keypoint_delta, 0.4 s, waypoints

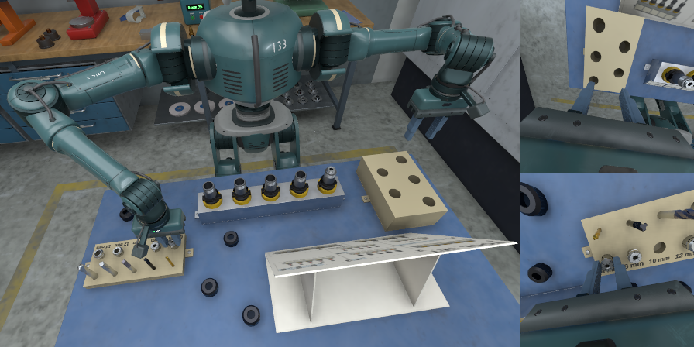R -257 638 303, 0 100 0, -99 0 -13, 23. L 398 453 502, 0 100 0, -100 0 -6, 46. Base. Camera 690, -2 77 64, 100 3 0

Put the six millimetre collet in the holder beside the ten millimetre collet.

R533424514489500498512500501 L500500501 B500500500
